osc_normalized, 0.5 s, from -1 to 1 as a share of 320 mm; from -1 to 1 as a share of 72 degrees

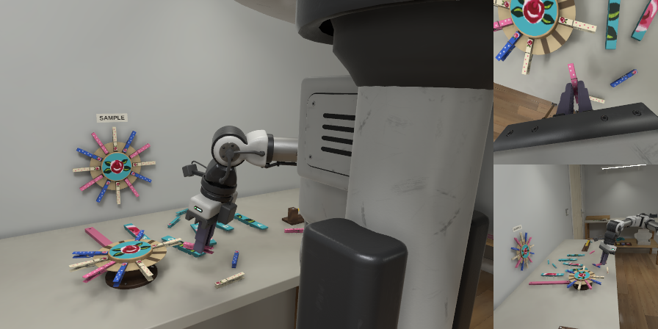R 637 -11 89, 27 13 -95, 51 -86 2, 9. Base. Camera 33 285 398, 81 -54 -20, -55 -83 2

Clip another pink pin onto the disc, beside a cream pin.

[-0.006, 0.114, -0.081, 0.010, 0.006, 0.010, 1.00, 0.000, 0.000, 0.000]
